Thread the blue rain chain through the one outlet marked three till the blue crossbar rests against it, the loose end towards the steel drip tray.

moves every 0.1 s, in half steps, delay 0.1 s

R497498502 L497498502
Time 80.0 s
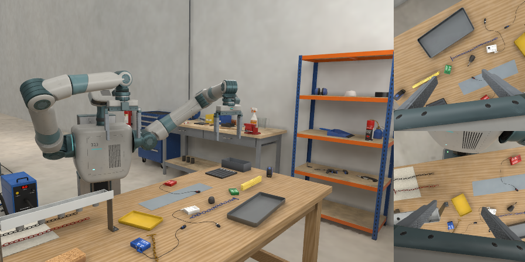C509 R415555567500600500587500550128e347504518 L538562613500600500413500450128e506513690

B499503502
B497512506
L499498503 B494524512
R504498507 B490535519
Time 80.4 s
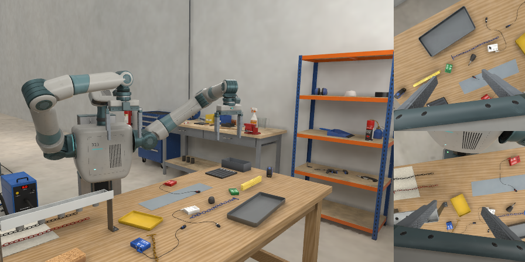C509 R418555570500600501586499551128e353504521 L541562618500600501414501449128e509513696

B487545524
B485553528
B484558531
B483560533
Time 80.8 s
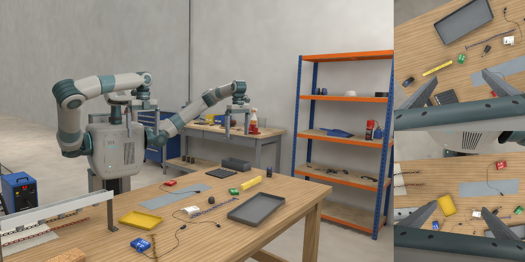C509 R440555592500600500582500558128e378504537 L558563649500600500418500442128e519513723

B482561533
B483559532
B485554529
B487547526
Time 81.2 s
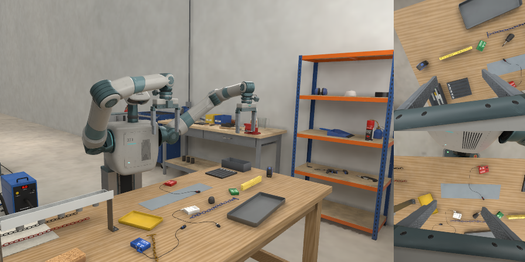C509 R462555619500600500576500565128e405504557 L575563687500600500424499435128e529513756

B489538521
B492528515
B496516508
hold
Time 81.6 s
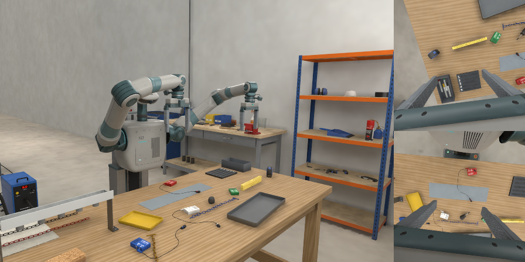C509 R472555633500600500573501568128e417504568 L581563706500600500427499432128e532513772

hold
hold
hold
hold
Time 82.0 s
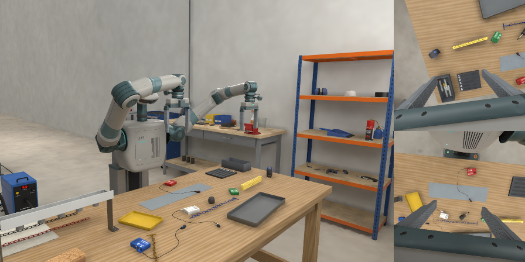C509 R471555631500600500573500568128e418504568 L581562704500600500427500432128e532513772

hold
hold
hold
R502506496500504500500
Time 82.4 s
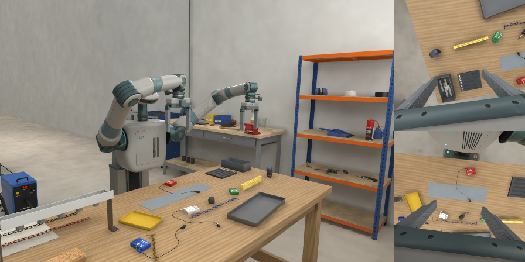C509 R472555632500600500573500569128e418504568 L581563705500600500427500431128e532513773

R515516498500510500460
R538534494500520500460
R558552488500532500460
R579574483500544500460 L498498501
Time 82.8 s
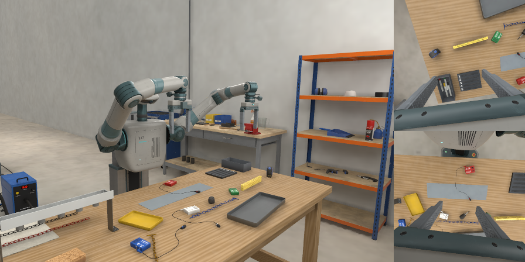C509 R477560631499600500579501561087e421506569 L581563705500600500427500432128e532513773

R595590480499552498464e554532512
R605598477499558498500e561536517
R609602476499560498500e566540521
R611604475499562498500e570546523
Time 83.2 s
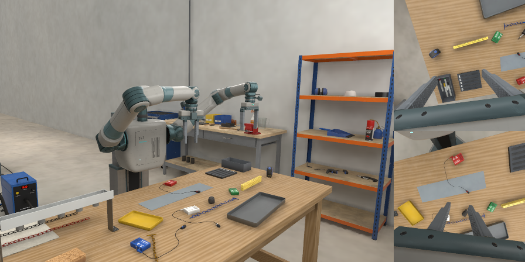C509 R494575627499600500594501534051e431512571 L581563705500600500427500432128e532513773

R614606476501562497500e572550527
R614604476500562496500e574554530
R614604476498562497500e576560534
R613604474498562497500e577562540
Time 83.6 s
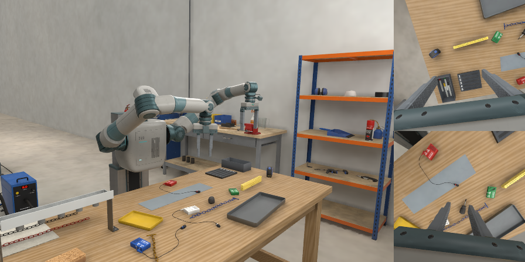C509 R513592623499600500600501500051e443520576 L581563705500600500427500431128e532513773

R614604476499562498500
R614604476498562497500
R614604476498562497500
R609604476500560496500
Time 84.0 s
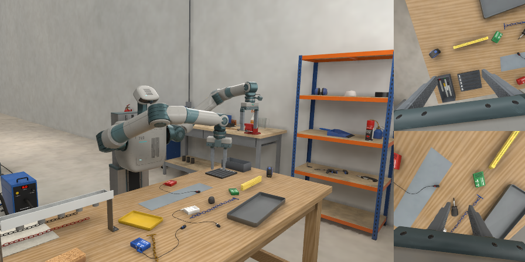C509 R532610619498600500594502465051e455532583 L581563705500600500427500431128e532513773

R603604478500556496500
R588604480498548497500
R571604486498538497500
R546596491498526497500
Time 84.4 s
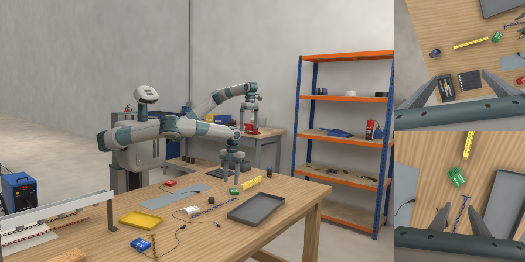C509 R547627616499600500580501440051e466547593 L581563705500600500427500431128e532513773

R525582495
R510558497499508498500
R502534499
R498516501
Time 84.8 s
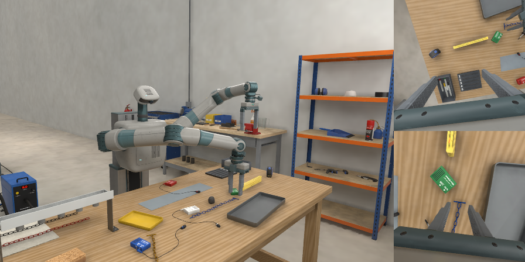C509 R551639615499600500576501435051e469555595 L581562705500600500427500431128e532513773

hold
hold
hold
hold
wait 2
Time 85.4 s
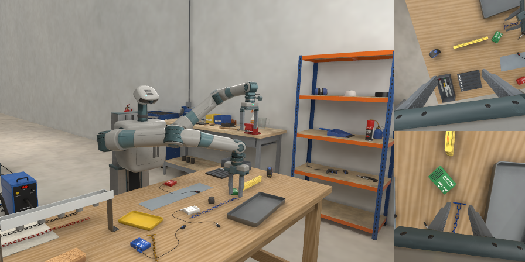C509 R551640615500600500576500434051e469556595 L581563705500600500427500432128e532513773

R494496501
hold
hold
R496496500
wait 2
R498500501
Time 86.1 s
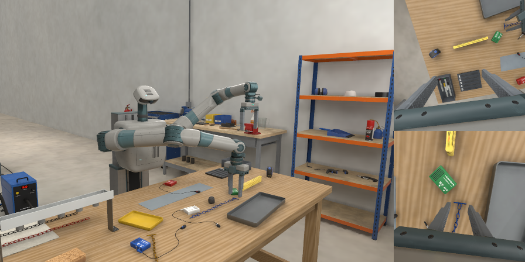C509 R550639615500600500576500434051e469555595 L581563705500600500427500432128e532513773

R498504501
R499508503
R499510503499500498500
R502512503
R502512503
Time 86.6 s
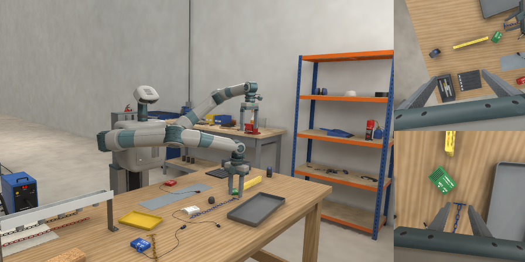C509 R551641616500600500576500434051e469556595 L581563705500600500427500432128e532513773

R499512503
R498512501
R497512499
R497512499
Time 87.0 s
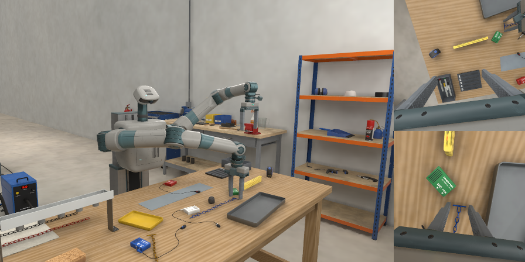C509 R551643616500600500576500434051e470558596 L581563705500600500427500432128e532513773

R496514500
R497514502
R497514502
R497498502
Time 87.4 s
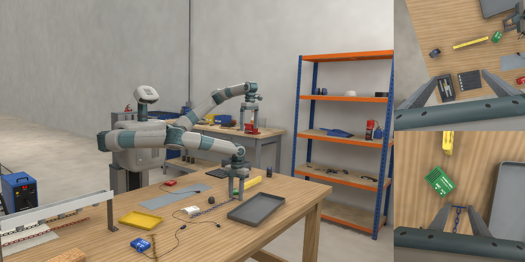C509 R551645616500600500576500434050e470559596 L581562705500600500427500432128e532513773

hold
hold
hold
hold
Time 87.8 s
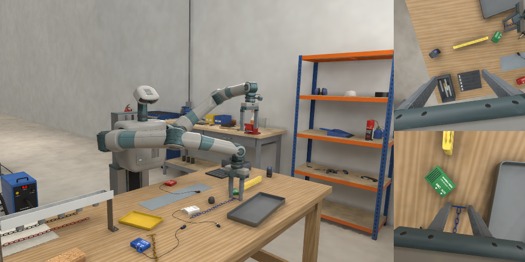C509 R551645616500600500576500434050e470559596 L581563705500600500427500432128e532513773

hold
R496498500502500499484
hold
R497498499
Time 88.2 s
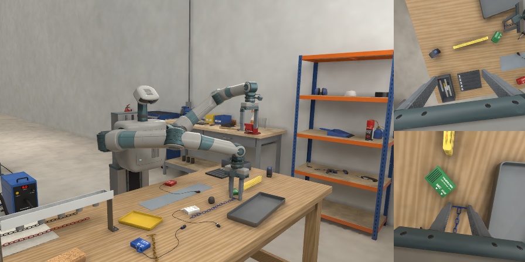C509 R551645616500600500576500435039e470559595 L581563705500600500427500431128e532513773

hold
R497498499500500500494
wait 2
R496488500
R497474502
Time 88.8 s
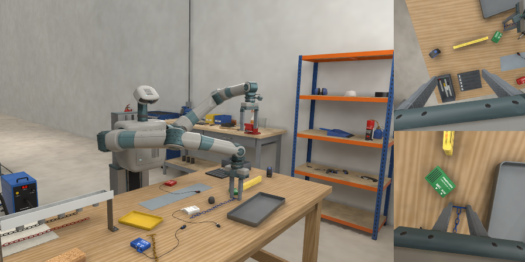C509 R551645616500600500576500435039e470559595 L581563705500600500427500431128e532513773

R497450502
R497428502
R497404499
R496388498
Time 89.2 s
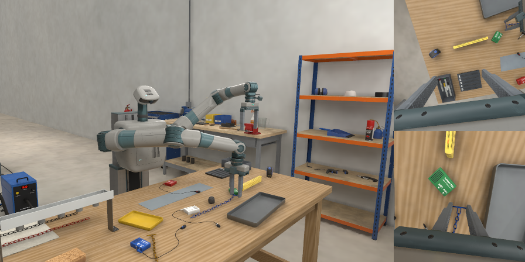C509 R551637616500600500576500434039e469553595 L581563705500600500427500432128e532513773

R490378492499504498500
R480378482499506498500
R464376463499512498500
R451376445502516499500
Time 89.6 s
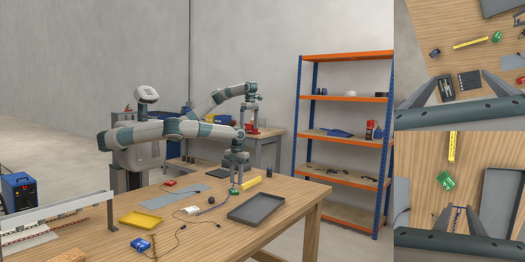C509 R550618615501600500574499433039e465542593 L581563705500600500427500432128e532513773

R438374432502520499500
R433376423501524497500e433420447
R430376423501526497500e429420452
R429376421501526497500
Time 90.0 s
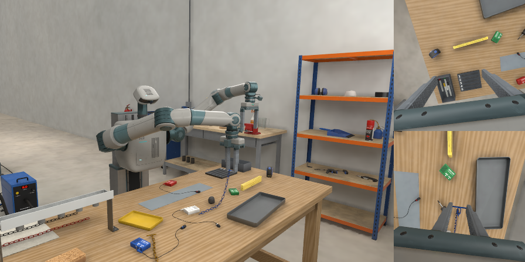C509 R541598603503600500566498425039e454528584 L581563705500600500427500432128e532513773

R429376421501526497500
R429376421501524497500
R436376429501526497500
R446376437499526498500
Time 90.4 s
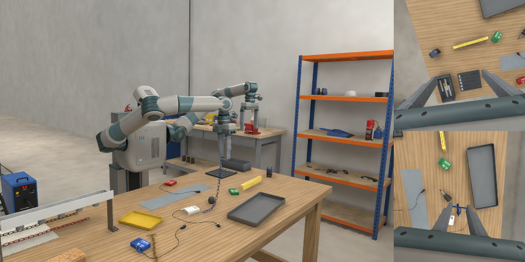C509 R530578591505600500554497416039e441517577 L581563705500600500427500432128e532513773

R462376455499526498500
R475376473499524498500
R481376484501524497500
R479376485501526497500
